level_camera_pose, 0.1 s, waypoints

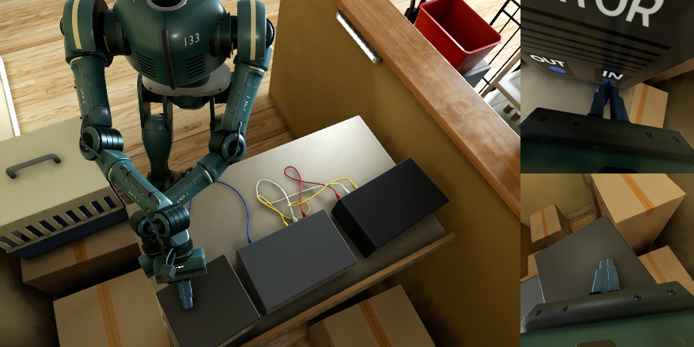R -112 909 143, 15 70 -70, -98 0 -21, 0. L -165 1050 213, 33 78 -54, -85 0 -52, 11. Base. Camera 1834, 6 88 47, 100 -6 0
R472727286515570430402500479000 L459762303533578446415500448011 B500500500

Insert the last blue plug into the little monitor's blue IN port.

R471729286514571431402500479000 L459762303533577446415500447001
